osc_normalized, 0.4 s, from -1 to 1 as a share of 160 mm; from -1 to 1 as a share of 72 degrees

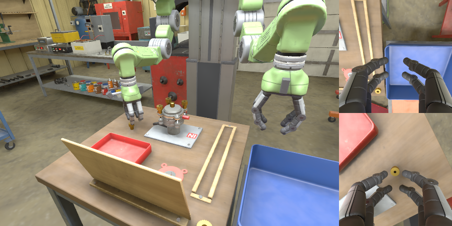R 437 -165 869, 0 0 -100, -60 -80 0, 30, tips 18 -24 147, 18 22 147, -18 16 144, -18 -16 144. L 482 336 980, 0 0 -100, 0 100 0, 32, tips 18 24 146, 18 -24 146, -18 -24 146, -18 24 146. Base. Camera 975 296 1251, -78 -42 -47, -45 89 -5

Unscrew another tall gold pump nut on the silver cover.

[-0.031, 0.112, 0.433, 0.001, 0.000, -0.031, 0.48, 0.000, 0.000, 0.000, 0.000, 0.000, 0.000, 0.000, 0.015, 0.005, 0.000, -0.015, 0.005, 0.000, 0.000, 0.000, 0.000, 0.000, 0.000, 0.50, 0.000, 0.000, 0.000, 0.000, 0.000, 0.000, 0.000, 0.000, 0.000, 0.000, 0.000, 0.000, 0.000, 0.000, 0.000]
